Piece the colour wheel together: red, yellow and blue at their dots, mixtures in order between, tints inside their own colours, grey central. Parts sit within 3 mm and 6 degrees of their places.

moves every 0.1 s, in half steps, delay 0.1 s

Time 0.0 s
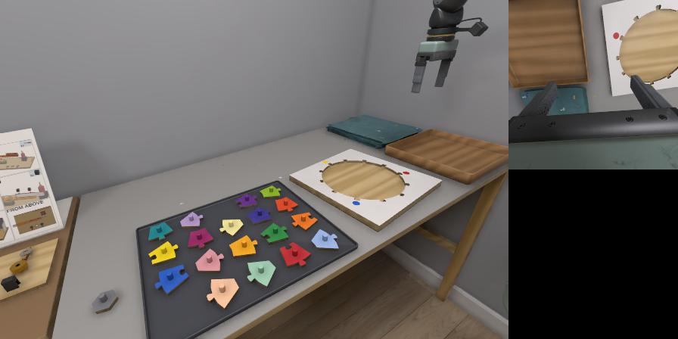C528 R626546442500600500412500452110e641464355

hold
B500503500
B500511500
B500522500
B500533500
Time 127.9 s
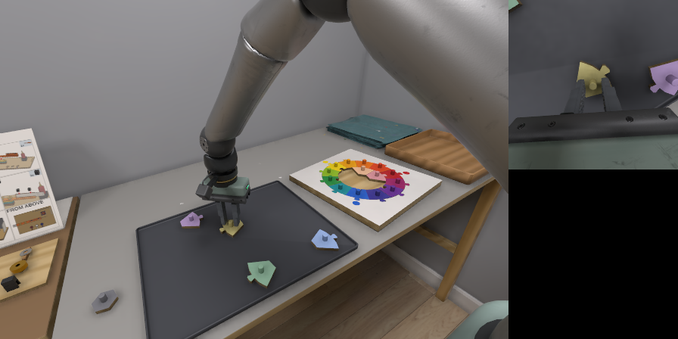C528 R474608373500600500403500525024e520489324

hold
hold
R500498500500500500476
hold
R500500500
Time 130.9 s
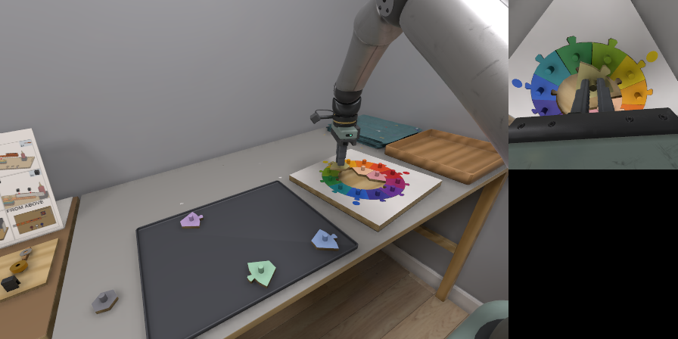C528 R562597426500600500508500600011e551491348

R541530526500510500500
R519528512500504500500
R505518504
hold
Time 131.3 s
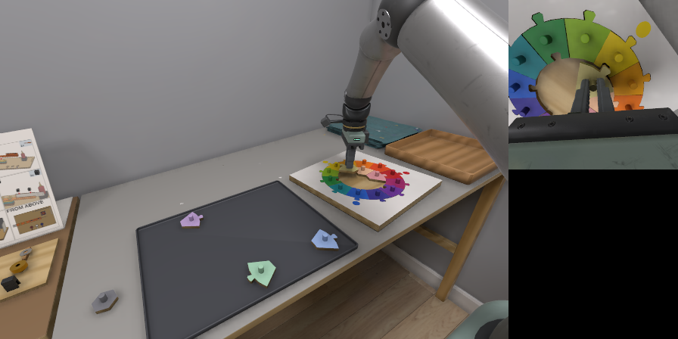C528 R570603431500600499515501599011e555498354

hold
hold
R500504500
R500508500
R500510500
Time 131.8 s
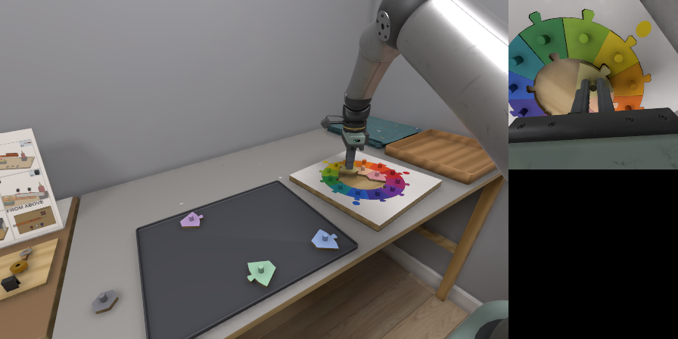C528 R570604431500600499515501599011e555499355

R500512500
R500514500
R500512500
hold
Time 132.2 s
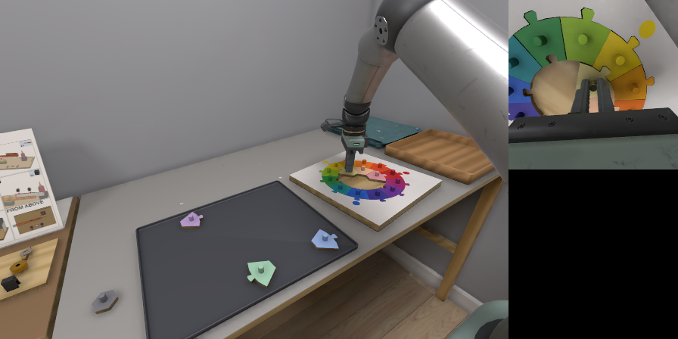C528 R570607431500600499515501599011e555500356

hold
R500502500500500500521
hold
hold
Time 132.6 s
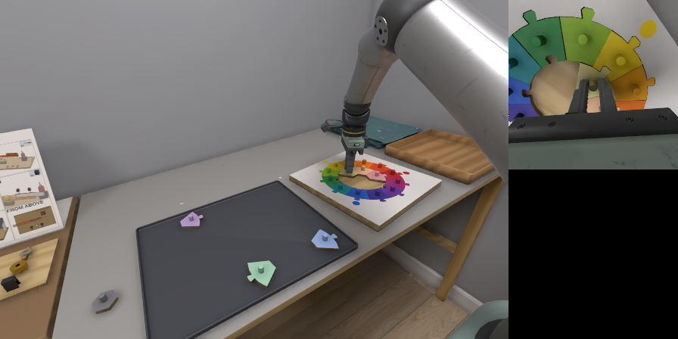C528 R570607431500600500515500599030e555500356

hold
R500496500
R496482498
R493466491
R477454471500496500500
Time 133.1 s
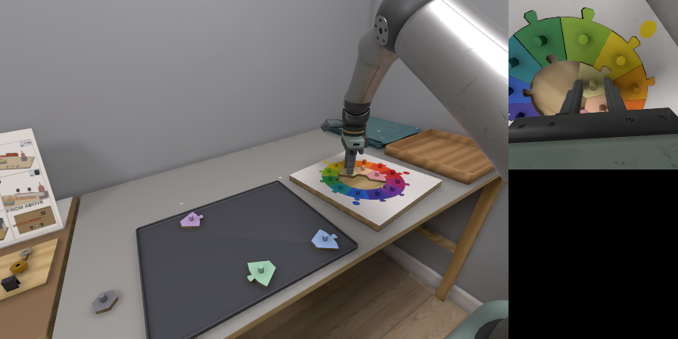C528 R569606431500600499515501599032e555500355

R459452448500490500500
R442466430500486500500
R437484422500482500500
R434494418500480500500
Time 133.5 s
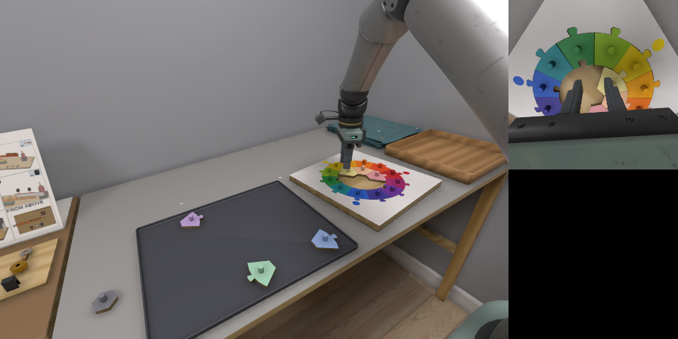C528 R561597421500600500509500600032e551489345

R434498418498478499500
R434500420498476499500
R434500420500474500500
R434498418500474500500
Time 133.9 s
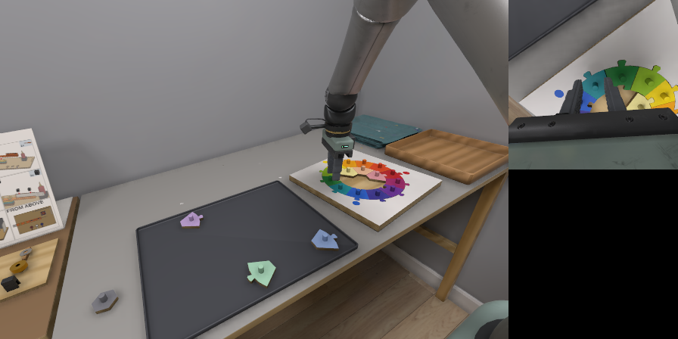C528 R547596403500600500492500600032e546479333

R434500418498474499500
R436500419498472499500
R434500418499472502500
R434500418499472502500
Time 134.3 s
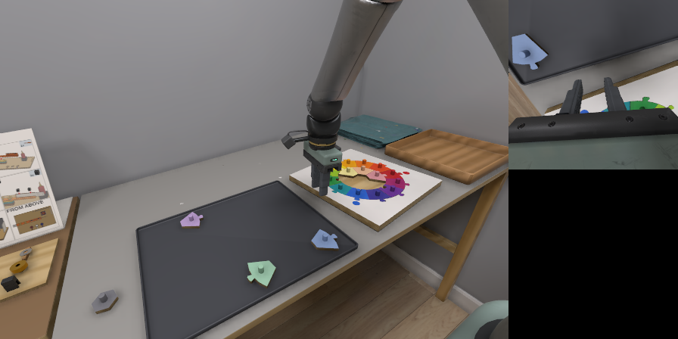C528 R532596385500600500471500596032e543473322

R434500418500472500500
R434500418500474500500
R434500418498474499500
R434500418498476499500
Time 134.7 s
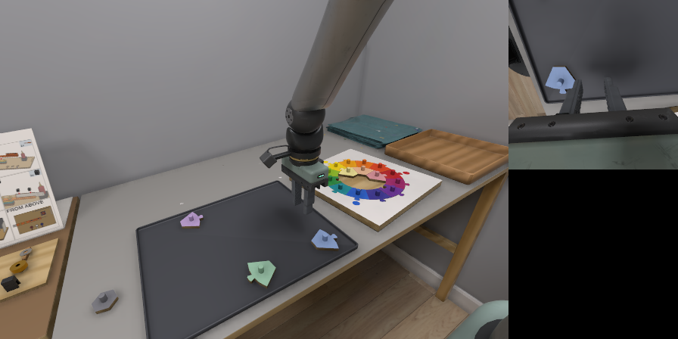C528 R518596367500600500452499588032e541469312

R434500418500478500500
R434502418500480500500
R437508422500482500500
R442520430500486500500
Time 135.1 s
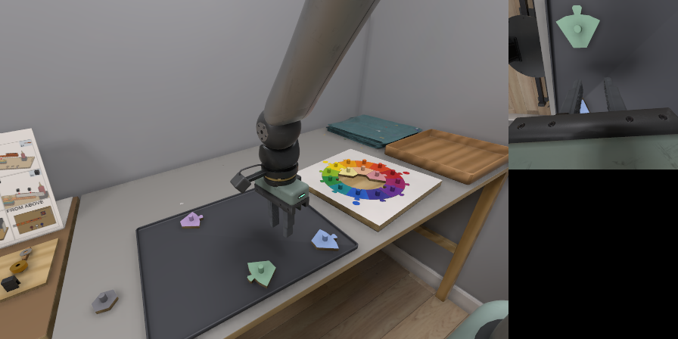C528 R503596349500600500437500578032e538467304

R455528442499490502500
R472532464497494501500
R487528484500496500500
R495516496500498500500
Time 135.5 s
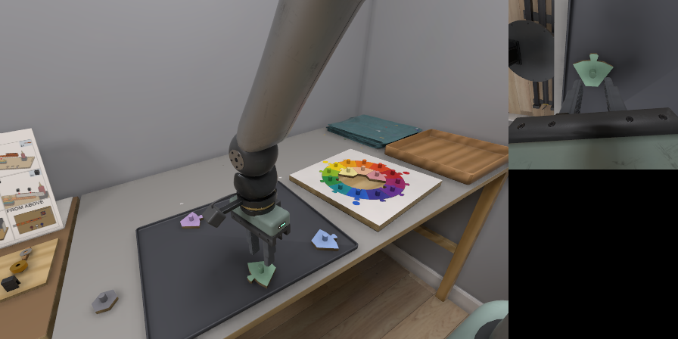C528 R493601337500600500431500573032e532469301

hold
R502500501
hold
R500502500
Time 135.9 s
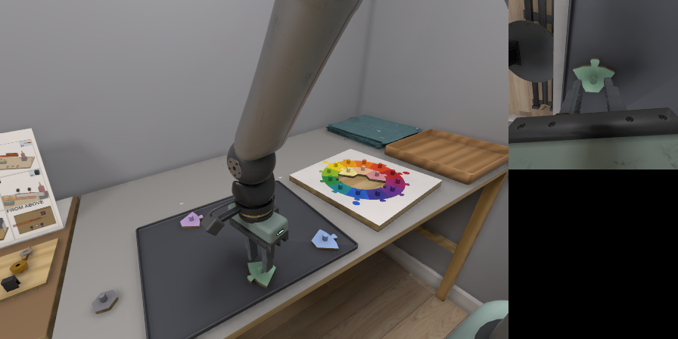C528 R492604336500600500431500572032e530470301

R499514502
R499528502500500500492
R499526502
R500518500
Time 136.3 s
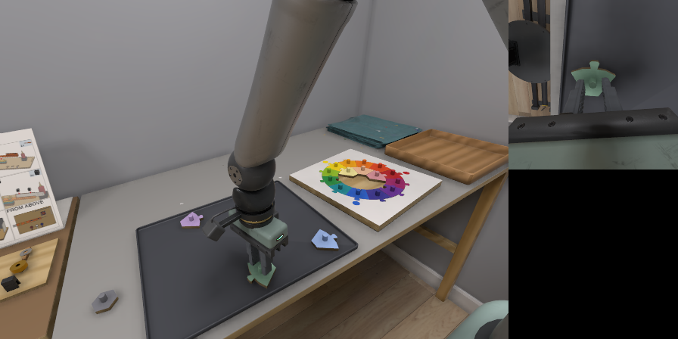C528 R492608337500600500431500572024e528472303

hold
hold
R500500500
R500500500500500500476
hold
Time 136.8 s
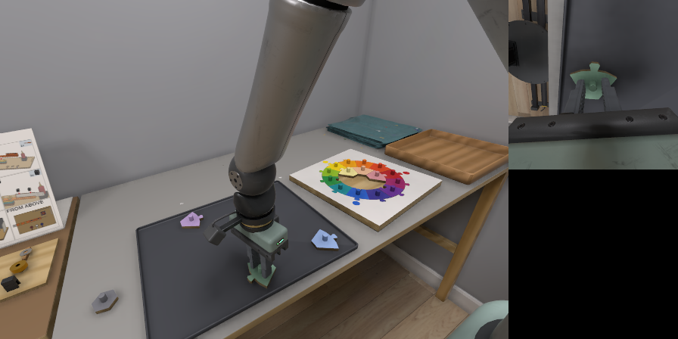C528 R492609336500600500431500572024e527473304

R500500500
hold
hold
hold
R501482503
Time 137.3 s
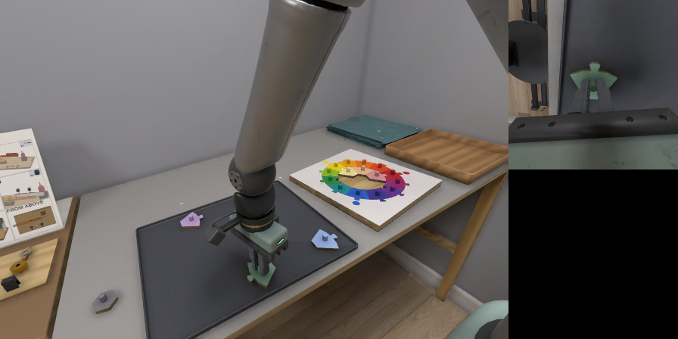C528 R492609336500600500431500572011e527473304

R506464507
R522448524500504500500
R538444544500506500500
R554458564500508500500
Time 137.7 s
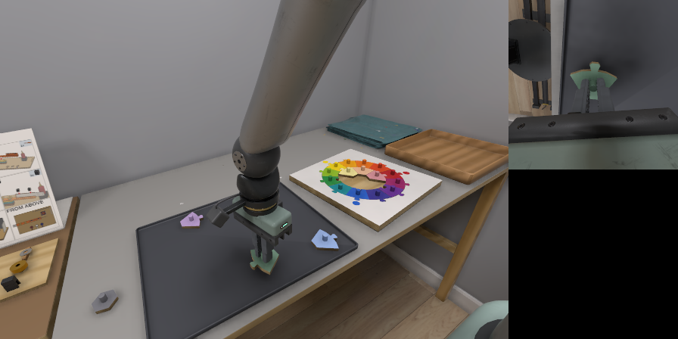C528 R496601340500600500432500573011e532470302

R562478574500510500500
R568492580500514500500
R568496580501514498500
R568500580501516498500
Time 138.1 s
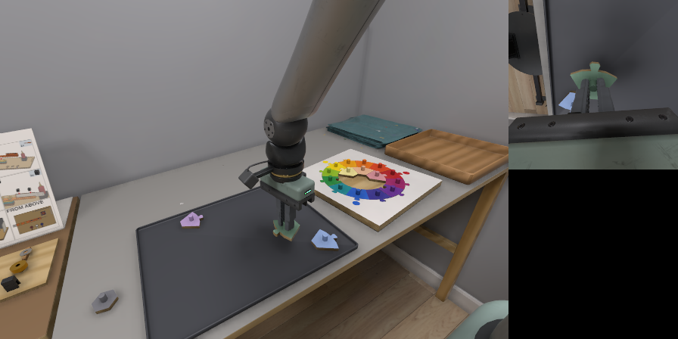C528 R510596356499600500439500579011e540467306

R567502578500518500500
R566500580500518500500
R568500580500516500500
R568500580500518500500
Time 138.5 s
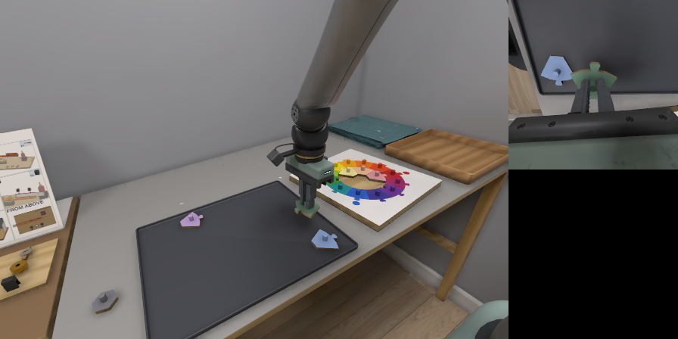C528 R525596374500600500449500586011e543470315

R569500579500518500500
R567500578500518500500
R568500580501518498500
R568500580503516499500
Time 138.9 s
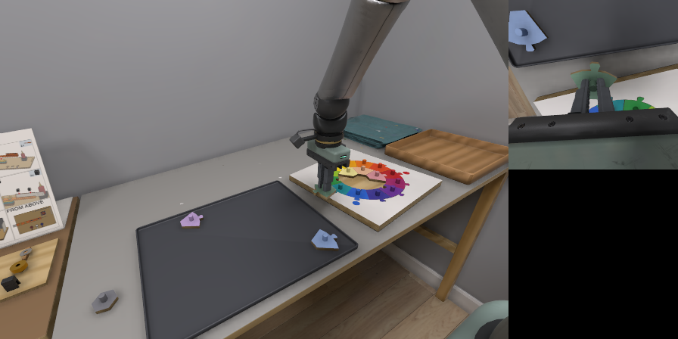C528 R540596391500600499462501592011e546474325

R568500580502514501500
R569502579500514500500
R565508577500512500500
R558518570500510500500
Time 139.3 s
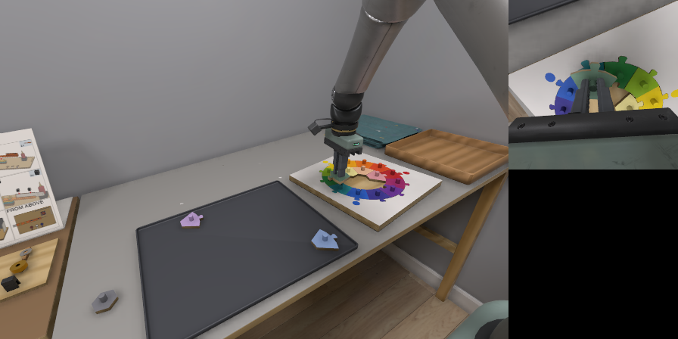C528 R555596409500600499472501596011e550481337

R548528557502508501500
R529532534
R514528514
R502516505
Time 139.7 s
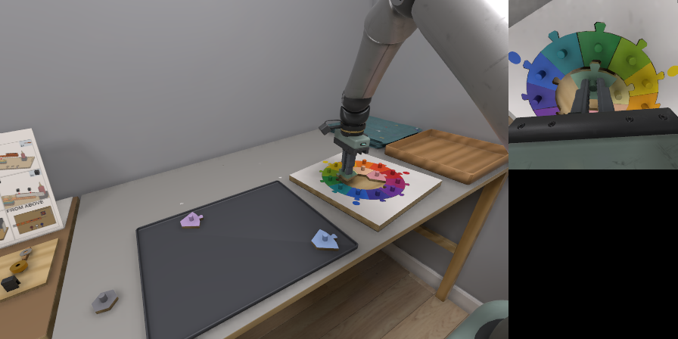C528 R564602419499600500476500597011e554489347

hold
hold
hold
R500504500500502500500
R500508500
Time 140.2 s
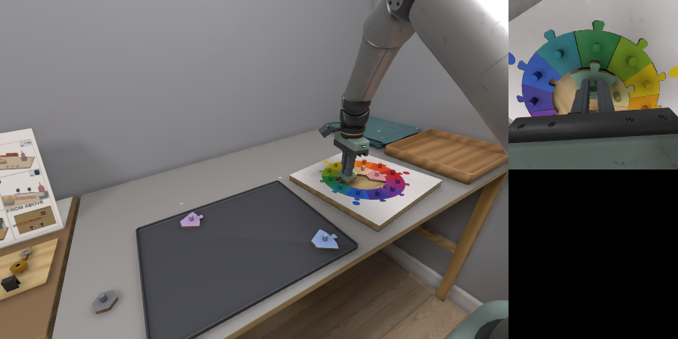C528 R564604419500600500476500597011e554490348

R500510500
R500512500
R500512500
R500512500500498500500
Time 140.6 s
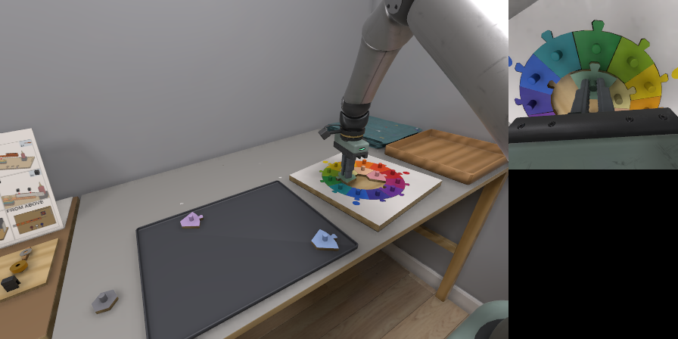C528 R564606420500600500477500597011e554491349

hold
hold
hold
R500500500500500500521
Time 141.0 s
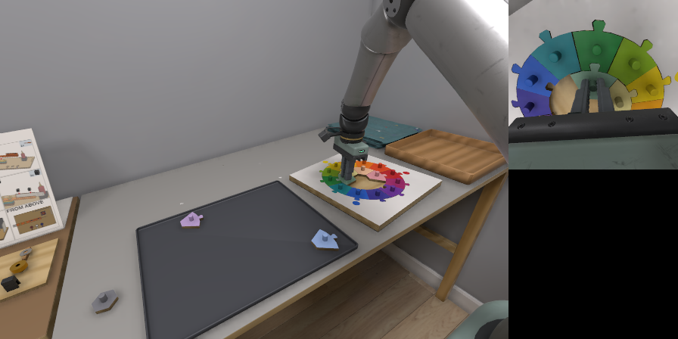C528 R564607420500600500476500597011e554492349

hold
hold
hold
R498492499500498500500
R498474495
